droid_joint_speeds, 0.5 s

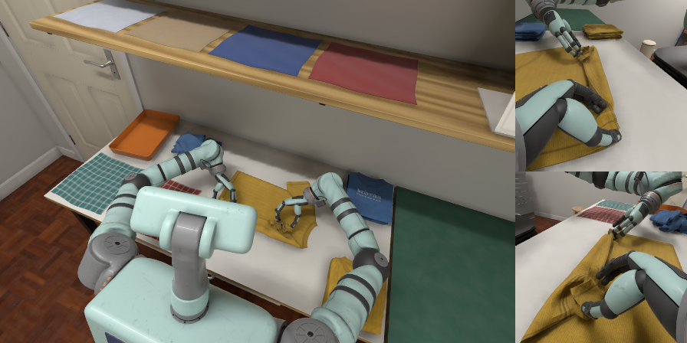R joints 79 42 -54 70 155 -108 2, 512 -86 836, -61 1 -79, 6 100 -4, 40, tips 13 13 104, 18 66 105, 3 65 105. L joints 72 49 -49 73 161 -118 12, 490 160 829, -71 0 -70, -12 98 13, 40, tips 13 -13 105, 18 -65 106, 4 -66 105. Torso joints 141. Base. Camera -2 -145 1641, 64 22 -74, 38 -92 5

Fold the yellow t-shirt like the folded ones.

[0.02, 0.05, 0.04, 0.09, -0.19, 0.13, 0.00, 0.50, 0.000, 0.000, 0.000, 0.000, 0.000, 0.000, 0.000, 0.000, 0.000, 0.02, 0.02, 0.09, 0.05, -0.16, 0.08, -0.09, 0.51, 0.000, 0.000, 0.000, 0.000, 0.000, 0.000, 0.000, 0.000, 0.000, 0.000, 0.000, 0.000, 0.000]
